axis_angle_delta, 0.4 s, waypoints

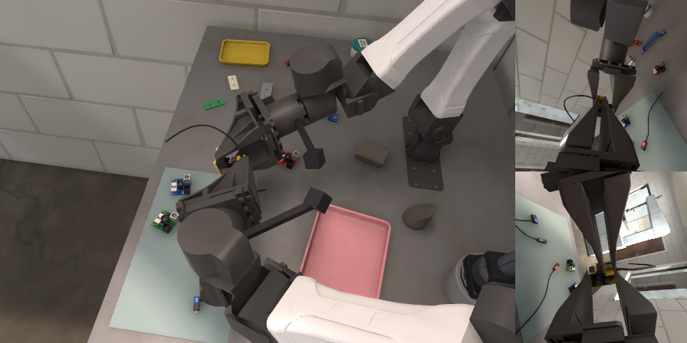R 433 -72 168, 85 47 -26, 32 -5 95, 37. L 400 -53 195, 25 -96 -15, -33 6 -94, 8. Camera 343 302 661, 7 -59 -80, -99 -14 2

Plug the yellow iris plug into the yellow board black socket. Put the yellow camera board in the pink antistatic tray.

right position: -0.2 0.3 0.0; rotation: 0.30 0.16 0.94 1.1; gripper: 2.7
left position: 0.7 0.4 -0.2; rotation: 0.29 0.21 0.93 1.8; gripper: 0.0
